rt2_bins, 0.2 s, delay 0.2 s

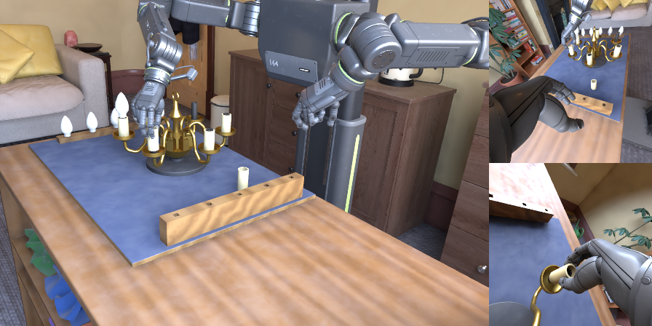R 555 -53 155, 1 -4 -100, 85 52 -1, 20, tips 13 22 104, 20 55 105, 5 55 105, -8 35 47, -18 35 42. L 396 314 249, -40 -17 -90, -65 74 14, 37, tips 12 -14 105, 20 -64 106, 5 -64 106, -9 -34 55, -18 -33 50. Base. Camera 1094 820 521, -64 -65 -40, -73 69 4

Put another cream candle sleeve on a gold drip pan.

0 128 128 128 128 128 128 180 128 126 128 128 129 128 128 129 128 128 128 128 128 128 128 128 128 128 128 128 128 138 128 128 128 128 128 128 128 128 128 128 128 128 128 128 128 128 128 128
